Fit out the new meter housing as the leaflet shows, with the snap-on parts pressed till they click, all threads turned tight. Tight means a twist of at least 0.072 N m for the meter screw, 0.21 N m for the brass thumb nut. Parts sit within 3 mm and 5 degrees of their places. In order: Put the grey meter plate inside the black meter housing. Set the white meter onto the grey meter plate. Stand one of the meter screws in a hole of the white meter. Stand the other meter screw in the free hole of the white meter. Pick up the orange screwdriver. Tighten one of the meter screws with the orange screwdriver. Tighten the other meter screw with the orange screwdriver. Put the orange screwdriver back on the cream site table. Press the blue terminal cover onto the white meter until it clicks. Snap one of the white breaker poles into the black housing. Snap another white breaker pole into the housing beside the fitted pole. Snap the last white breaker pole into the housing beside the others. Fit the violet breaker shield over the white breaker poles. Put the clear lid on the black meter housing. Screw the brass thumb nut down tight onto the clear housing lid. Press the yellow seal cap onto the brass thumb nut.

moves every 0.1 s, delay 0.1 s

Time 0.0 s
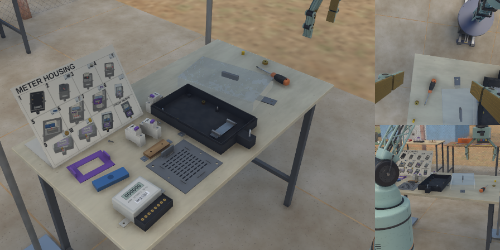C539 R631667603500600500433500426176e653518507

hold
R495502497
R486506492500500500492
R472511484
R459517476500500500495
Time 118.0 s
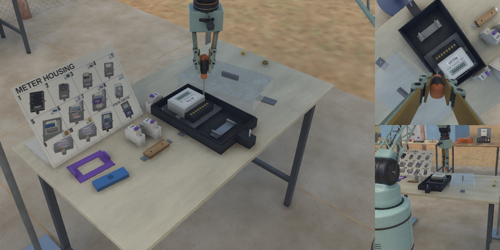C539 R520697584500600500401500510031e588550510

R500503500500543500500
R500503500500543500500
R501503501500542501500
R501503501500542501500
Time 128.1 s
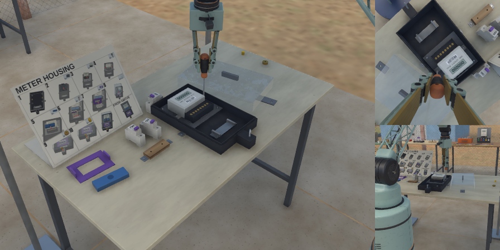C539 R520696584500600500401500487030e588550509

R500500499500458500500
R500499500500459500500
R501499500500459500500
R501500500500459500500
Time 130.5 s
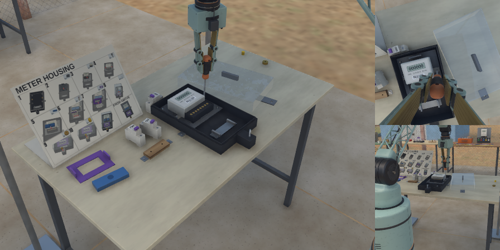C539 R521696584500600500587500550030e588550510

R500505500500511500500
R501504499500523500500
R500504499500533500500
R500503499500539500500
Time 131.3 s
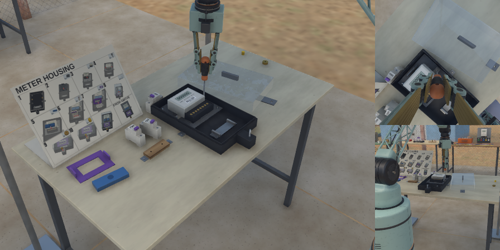C539 R521697583500600501596500472030e588549509

R500503500499543500500
R500503499500543500500
R500503499500543500500
R499503499500544500500
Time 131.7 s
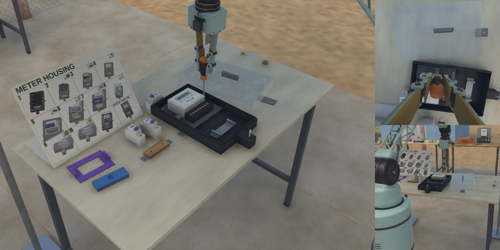C539 R521697583500600501562501422030e588549509

R500503500499544500500
R500503500499543500500
R500503500499543500500
R500503500500543500500
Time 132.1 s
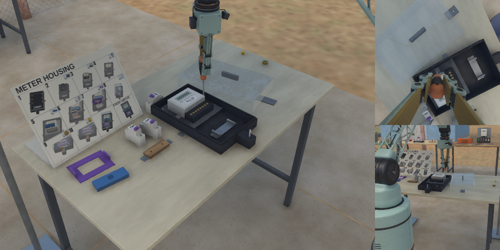C539 R521697583500600500512500401030e588550509

R499503500500543500500
R499503500499543500500
R500503500499543501500
R500503500500543501500
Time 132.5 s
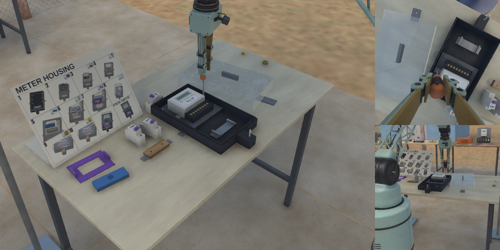C539 R520697584501600500445500416030e588550510

R500503500500543501500
R499503501499543500500
R500503501499543500500
R500503500500543501500
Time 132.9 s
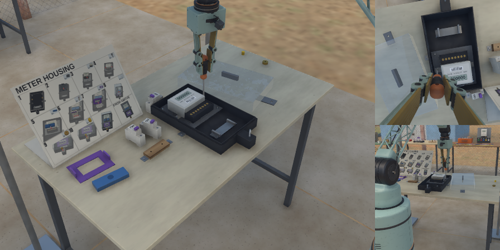C539 R520697584500600500407500464030e587550510

R500503500500543501500
R500503500500543500500
R500503501499543500500
R500503500500543501500
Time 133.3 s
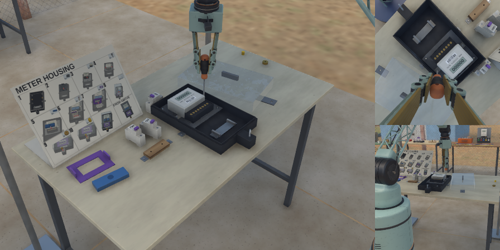C539 R520697584501600500403501525030e587550510

R501503500500543501500
R500503501500544501500
R500503501500541500500
R500503501500535501500
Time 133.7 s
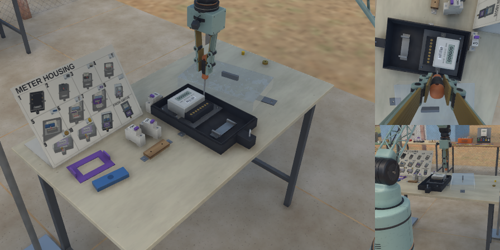C539 R520697584500600500436500576030e588551510

R500503500500525501500
R500503500500514501500
R500503500
hold
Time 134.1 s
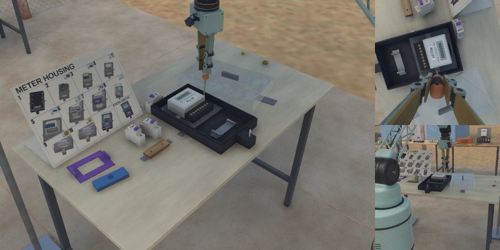C539 R520697584500600500460500592030e588550510

hold
R500503500500511500500
R500503500500522500500
R501503500500532500500
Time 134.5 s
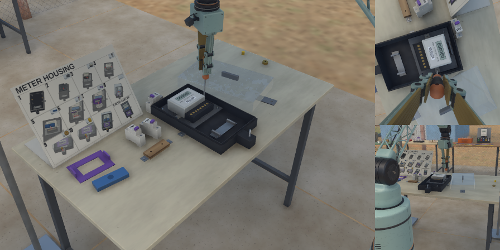C539 R521697584500600500464500593030e588550510

R501503500500539500500
R501503500500543500500
R500503499500543500500
R501503499500541500500
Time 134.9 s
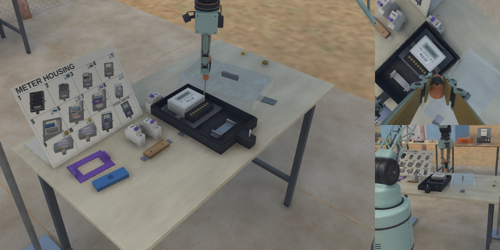C539 R521697584500600500521500598030e588550510

R500503500500535500500
R500503500500525500500
hold
R500503500500506500500
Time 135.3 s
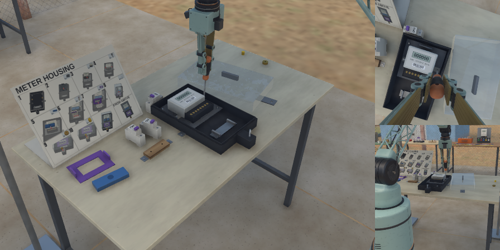C539 R521697584500600500557500582030e588550510

hold
hold
R501502500500501500500
R501501500500499500500
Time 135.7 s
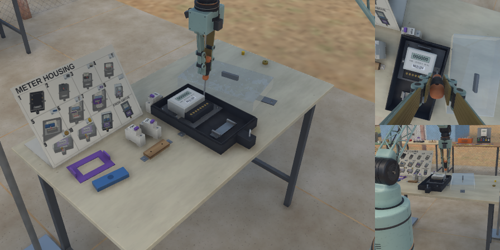C539 R521697584500600500558500582030e588550510

R500501500500497500500
R500498500500496500500
R500491500500497500500
R500481499500498500500
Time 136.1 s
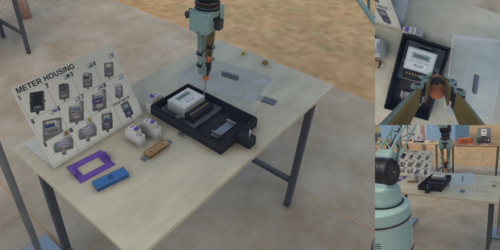C539 R521697584500600500555500584030e588550510

R498469498500498500500
R495463495500496500500
R489465488500491499500
R481473480500484499500
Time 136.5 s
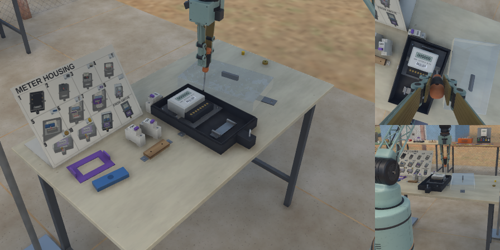C539 R520684583499600500550500587030e591543505

R472487470500477499500
R466500463500471500500
R463508460500469500500
R463508460499469500500
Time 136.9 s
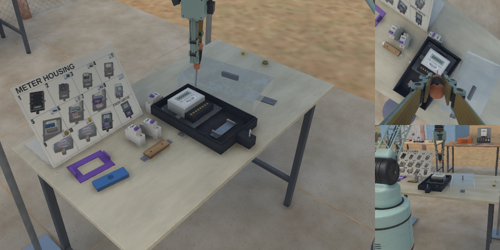C539 R509679572500600501522499598030e586542499

R466507463499472501500
R471509469499476501500
R483516480499484501500
R492525491499493501500
